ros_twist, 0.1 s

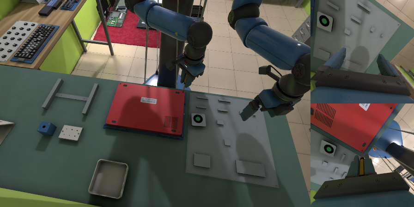R 350 86 98, 0 0 -100, -73 -69 0, 18. L 479 339 136, 0 0 -100, -30 95 0, 94. Base. Camera 794 19 633, -51 -7 -86, -16 99 2

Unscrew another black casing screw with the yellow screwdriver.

right_twist: {linear: {x: 0.002, y: 0.004, z: 0.000}, angular: {x: -0.02, y: -0.01, z: 2.09}}
right_gripper: {position: 0.000}
left_twist: {linear: {x: 0.000, y: 0.000, z: 0.000}, angular: {x: 0.00, y: 0.00, z: 0.00}}
left_gripper: {position: 0.094}
cmd_vel: {linear: {x: 0.000, y: 0.000}, angular: {z: 0.00}}
